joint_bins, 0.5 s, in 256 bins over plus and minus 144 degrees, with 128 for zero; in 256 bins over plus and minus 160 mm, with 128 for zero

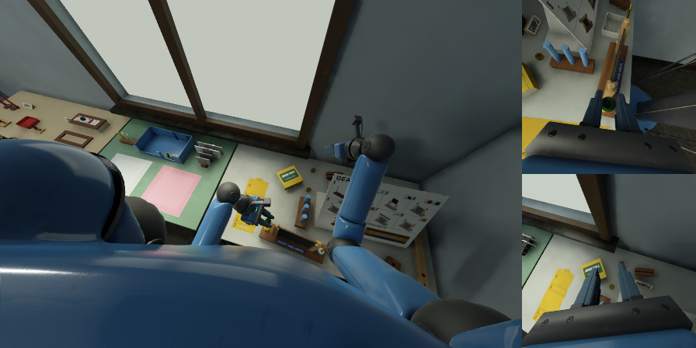R joints -3 18 121 16 -103 162, 582 -125 328, 54 31 -79, 50 -87 0, 33. L joints -9 -23 135 39 -101 110, 278 43 183, 0 -63 -78, -100 2 -1, 25. Torso joints 739. Base. Camera 94 19 868, 48 14 -87, 29 -96 0

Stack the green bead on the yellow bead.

128 128 128 128 128 128 90 128 126 117 127 138 121 55 128 128 128 128
